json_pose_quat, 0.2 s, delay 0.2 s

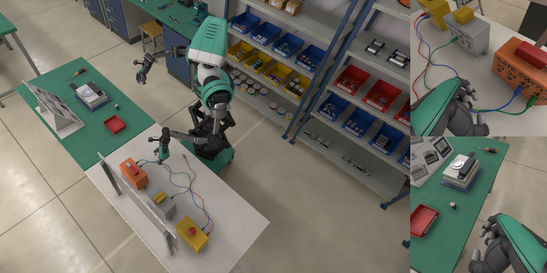R 462 -236 225, 15 55 -82, 48 -77 -42, 15, tips 17 26 106, 17 68 108, 7 43 74, -10 40 66, -21 39 59. L 467 337 91, 44 -30 -85, 8 -92 37, 15, tips 18 -26 106, 17 -68 108, 7 -43 73, -10 -41 63, -22 -40 57. Base. Camera 467 1247 1566, -20 -55 -81, -96 28 5
{"right": {"position": [0.462, -0.236, 0.225], "rotation": [0.262, -0.929, -0.220, -0.142], "gripper": 0.015, "thumb": [0.017, 0.026, 0.106], "index": [0.017, 0.068, 0.108], "middle": [0.007, 0.043, 0.074], "ring": [-0.010, 0.040, 0.066], "little": [-0.021, 0.039, 0.059]}, "left": {"position": [0.467, 0.337, 0.091], "rotation": [0.177, 0.957, 0.083, 0.213], "gripper": 0.015, "thumb": [0.018, -0.026, 0.106], "index": [0.017, -0.068, 0.108], "middle": [0.007, -0.043, 0.073], "ring": [-0.010, -0.041, 0.063], "little": [-0.022, -0.040, 0.057]}, "base": [0.000, 0.000, 0.000]}

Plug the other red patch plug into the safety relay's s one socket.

{"right": {"index": [0.017, 0.069, 0.108]}, "left": {"position": [0.397, 0.336, 0.087], "rotation": [0.088, 0.949, -0.142, 0.266], "middle": [0.007, -0.044, 0.074], "ring": [-0.010, -0.041, 0.065], "little": [-0.022, -0.040, 0.059]}}
